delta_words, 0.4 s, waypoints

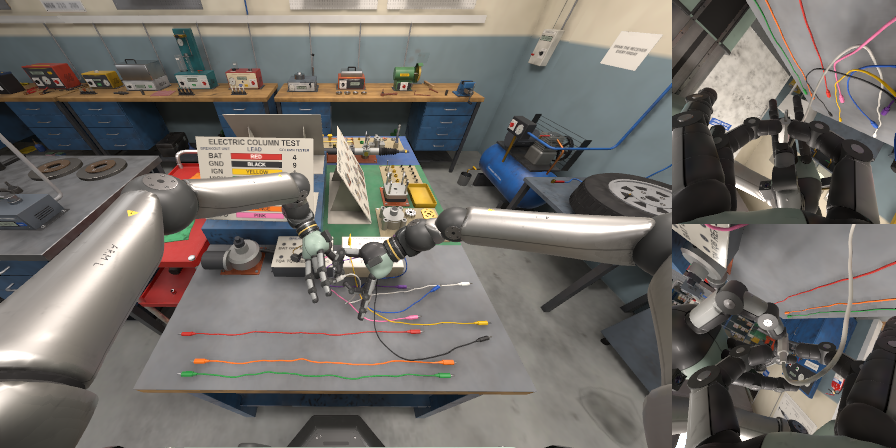R 9 515 321, -82 55 -17, 49 51 -70, 22, tips 0 -21 129, 23 103 129, 0 19 130, -23 103 129. L 2 525 319, 50 50 -71, 51 50 71, 4, tips 0 13 128, 23 -78 145, 0 -9 131, -23 -78 145. Base. Head 0 44. Camera 687, 0 70 72, 100 0 0

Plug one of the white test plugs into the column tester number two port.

R right 2 down 1 near 1 close 8t500504500i500500500m500496501r500500500 L right 0 close 4t500484489i500500500m500526479r500500500 B500500500 E499500
